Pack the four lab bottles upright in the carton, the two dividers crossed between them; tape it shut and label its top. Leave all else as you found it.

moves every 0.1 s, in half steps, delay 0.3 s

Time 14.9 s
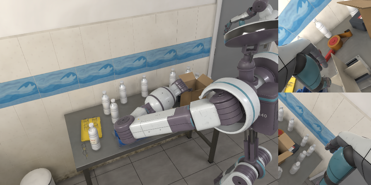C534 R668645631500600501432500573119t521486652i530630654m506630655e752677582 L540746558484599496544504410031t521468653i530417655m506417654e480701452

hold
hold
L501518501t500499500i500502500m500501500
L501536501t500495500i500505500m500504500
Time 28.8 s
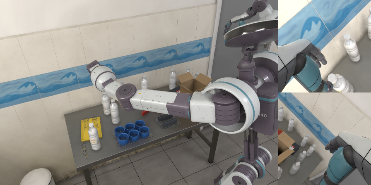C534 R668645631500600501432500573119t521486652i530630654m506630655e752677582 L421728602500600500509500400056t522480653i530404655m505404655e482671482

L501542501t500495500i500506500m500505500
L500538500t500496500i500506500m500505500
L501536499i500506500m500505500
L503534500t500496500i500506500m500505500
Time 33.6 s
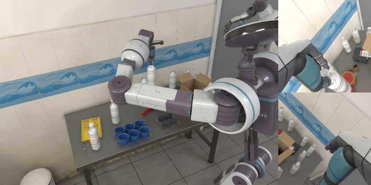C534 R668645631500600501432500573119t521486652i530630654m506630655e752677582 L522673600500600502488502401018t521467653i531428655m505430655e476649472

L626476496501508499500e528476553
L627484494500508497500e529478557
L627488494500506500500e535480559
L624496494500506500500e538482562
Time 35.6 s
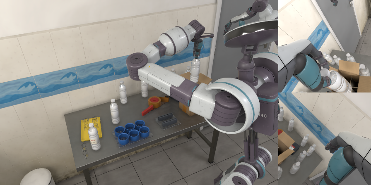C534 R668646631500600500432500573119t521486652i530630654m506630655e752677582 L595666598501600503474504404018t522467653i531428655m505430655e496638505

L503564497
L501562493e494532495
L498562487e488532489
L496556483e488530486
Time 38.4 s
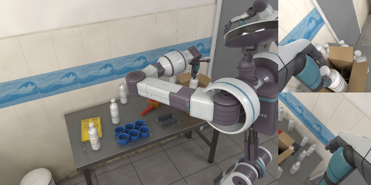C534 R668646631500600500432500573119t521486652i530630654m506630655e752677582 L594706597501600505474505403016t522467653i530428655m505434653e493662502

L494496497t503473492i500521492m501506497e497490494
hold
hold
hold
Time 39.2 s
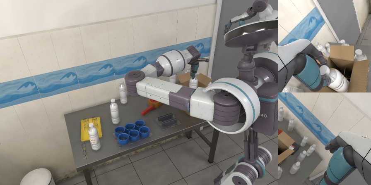C534 R668646631500600501432500573119t521486652i530630654m506630655e752677582 L593705596501600504474504403013t521465653i532426655m506435652e492661501

hold
hold
hold
hold
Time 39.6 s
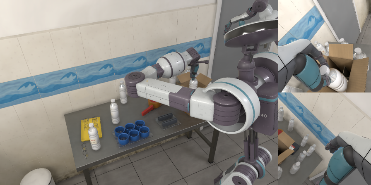C534 R668646631500600501432500573119t521486652i530630654m506630655e752677582 L593709596501600504474504403013t522465653i531426655m506436652e492663500

L500528500t505474492m500503499
L500556500
L499572499e503542494
L499564501e503534494
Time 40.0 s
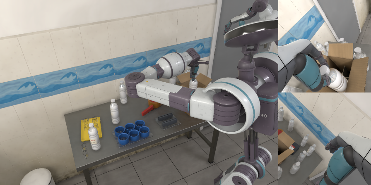C534 R668646631500600501432500573119t521486652i530630654m506630655e752677582 L593710596501600504474504403013t522465653i531426655m506436652e492664500

L497552503e503530494
L497542503e503526497
L496532507e503520497
L495532509e504518498
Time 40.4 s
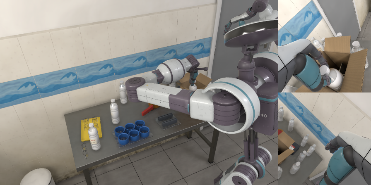C534 R668646631500600501432500573119t521486652i530630654m506630655e752677582 L592724596501600504474504403013t522465653i531426655m506437652e492673499

L495534509e504518498
L496532507e504518498
R500500500 L497518506e501512499
Li498523490m501501499e500504500
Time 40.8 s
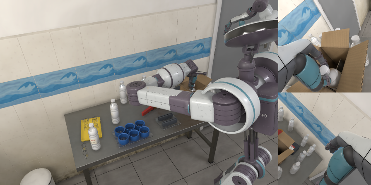C534 R668646631500600501432500573119t521486652i530630654m506630655e752677582 L591732598501600504474504403013t522465653i531426655m506437652e493677498

hold
hold
hold
hold
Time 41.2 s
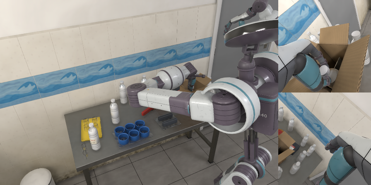C534 R668646631500600500432500573119t521486652i530630654m506630655e752677582 L591736599501600504474504403013t523465653i531426655m506437652e493679498

L502506491
L505516486
L504522487
L501518496
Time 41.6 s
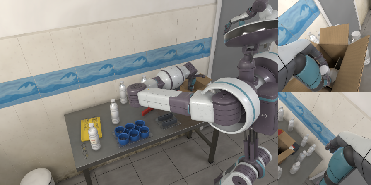C534 R668646631500600501432500573119t521486652i530630654m506630655e752677582 L591736599501600504474504403013t523465653i530426655m506437651e493679498

L500510500
hold
hold
hold
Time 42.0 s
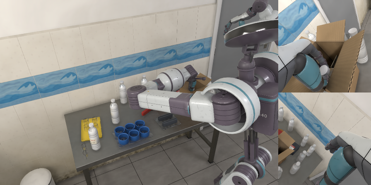C534 R668646631500600501432500573119t521486652i530630654m506630655e752677582 L592740597501600504474504403013t524465653i530426655m506437651e493682497

hold
hold
R472534528500504500500t500503501i500497501m500497500 L500500500t502486497i499512496m500501500
R442570558500510500500t500506501i500493501m500493500 Lt500501500i500501500m500501500
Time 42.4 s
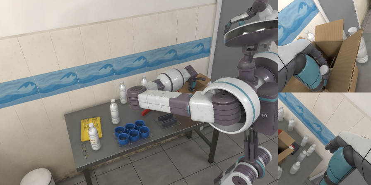C534 R668646631500600500432500573119t521486652i530630654m506630655e752677582 L592741597501600504474504403013t524465653i530426655m506437651e493682497

R427590571500512500500t500510501i500490501m500490500 L500500503i500499500m500499500
R427588571500512500500t500511501i500490500m500489500 L499500504
R428588570501514501500t500511500i500491500m500489500 Lt500500499m500498500
R430586568501516501500t500510500i500490500m500489500 L500496500t500501500i500500499m500498500
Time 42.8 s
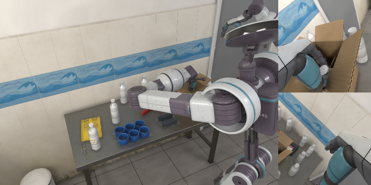C534 R660655639501600500436500576113t521491653i530624655m506625654e752676582 L592741597501600504474504403015t524466653i530425655m506437652e494683497

R430588568501516501500t500510500i500490500m500489500 L500480500t500505500i500496499m500494500
R428588570503516503500t500510500i500490500m500489500 L500462500t499508500i500490499m500483501e496472504
R427588568503516503500t500511500i500490500m500489500 L500452500t498508500i499489499m500480502e495464506
R427588568503516503500t500510500i500490500m500495500 L500446500t498505500i499494500m500486502
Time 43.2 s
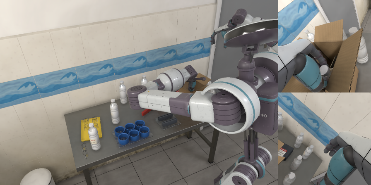C534 R645673653501600499444502583086t522505653i530611655m506611654e751664586 L592740597501600504474504403019t524468653i530423655m506434652e494682498

R428588570503516503500t500502500i500496500m500495500e436374547 L499418499t498501500i500499500
R428588570503516503500t500502500i500496500m500496500e415388552 L491390495t499497500i500502500
R427588568501518501500t500502500e396406557 L465392479t500495500i500502500
R427590568501518501500t500503500 L433422461499498499500t500495500
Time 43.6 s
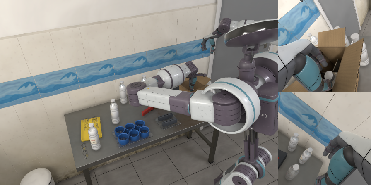C534 R632689666501600499453501588064t522516654i530600655m506600655e746646591 L592731597501600504474504403042t522476653i530412654m506415654e493676499

R424588569503516503500t500505499i500496499m500498499 L404456445499496499500t500496500
R424586566504516501500t500501500i500500499m500499500 L387484437e437486391
R436588555503514500500i500501500 L382498436499496499500e441490381
R454584542501512501500t500499500 L384500437497496500500e449494378
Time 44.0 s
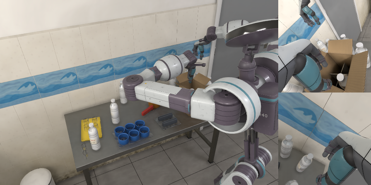C534 R617708681501600498464502593058t522518654i530596655m506597655e724624602 L585711593501600504475504403037t521472653i530414654m506414654e487664493

R476554524 L387500437499496501500e459496376
R493520507 L387500437499496501500e466494374
L388500433497496500500e473494375
L385500433497496500500e479494378
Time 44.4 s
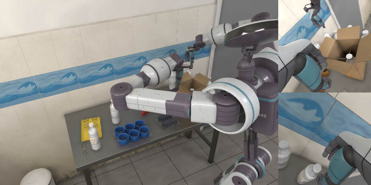C534 R603726692501600499474502596056t522520653i530596655m506596654e700622612 L561709580501600504478504403035t521470653i530415654m506414654e475662469

L384500437499496499500e486494382
L381500440497496500500e493492386
L384498440499494501500e501492390
L387500437499494501500e507492395
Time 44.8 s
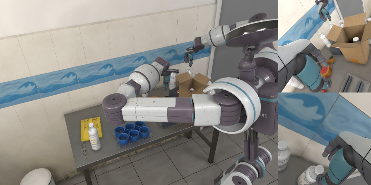C534 R603728693500600499474500597056t522520653i530596655m506596654e698623613 L534709564501600503481503402035t521470653i530415654m506414654e469661435

L388502436497494500500e508494402
L385500436e513494409
L384502437497496500500e515496416
Rm500501500 L383500439497494500500e516494423
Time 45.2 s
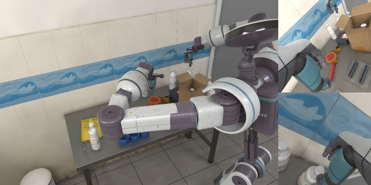C534 R603729693500600499474501597056t522520653i530596655m506596654e698623613 L512709553501600503484503401035t521470653i530415654m506414654e469660418

L385500439497494500500e517496431
L385498439499494501500e517496440
L385498439499494501500e517496445
L385500436e515496454
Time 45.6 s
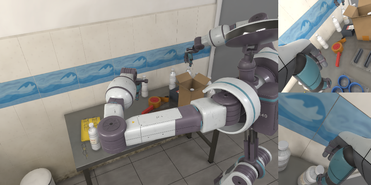C534 R603728693500600499474501597056t522520653i530596655m506596654e698623613 L485709537501600502488502401035t521470653i530415654m506414654e473659396

L384500437500496500500e514496461
L384502437499494499500e511498470
L385496439499494501500e510496477
L387500437499494501500e506498484
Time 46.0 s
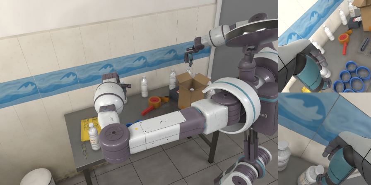C534 R603728693500600500474500597056t522520653i530596655m506597654e698623613 L460709523500600502491502400035t521470653i530415654m506414654e477658385

L385502439499494501500e504500490
L384502437497494500500e500502500
L384498437499494501500e497500506
L385500439499494501500e495500512
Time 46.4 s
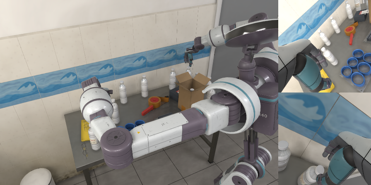C534 R603728693500600500474500597056t522520653i530596655m506597654e698623613 L436709510501600502496502400035t521470653i530415654m506414654e478658382

L385502439499494501500e490502523
L385498439e489502530
L385496439497496503500e486502539
L387506440496494502500e482502549
